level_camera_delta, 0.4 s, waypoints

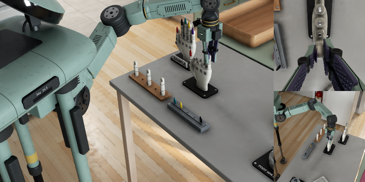R 222 860 1380, 1 100 0, 82 -1 57, 15. Base. Camera 1034, -4 59 81, 100 7 0

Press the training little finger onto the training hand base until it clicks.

R500515500500500500493 B500500500
